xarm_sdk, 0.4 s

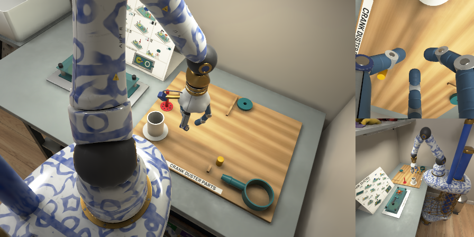R 379 -33 117, 0 0 -100, 100 2 0, 30, tips 0 -23 146, 20 12 146, -19 11 146. Base. Camera -104 -200 785, 56 24 -79, 48 -87 7
arm.set_servo_cartesian([378.5, -33.3, 117.4, -180.0, -0.2, 91.1])
arm.set_gripper_position(178)
arm.move_thumb(0.0, -23.2, 146.2)
arm.move_index(20.1, 11.6, 146.2)
arm.move_middle(-19.3, 11.2, 146.1)
base.move(0.0, 0.0, 0.0)

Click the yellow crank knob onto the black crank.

arm.set_servo_cartesian([360.9, -127.2, 104.7, -180.1, 0.3, 91.3])
arm.set_gripper_position(180)
arm.move_thumb(0.0, -22.9, 146.1)
arm.move_index(19.8, 10.9, 146.2)
arm.move_middle(-19.1, 11.3, 146.2)
base.move(0.0, 0.2, 0.0)
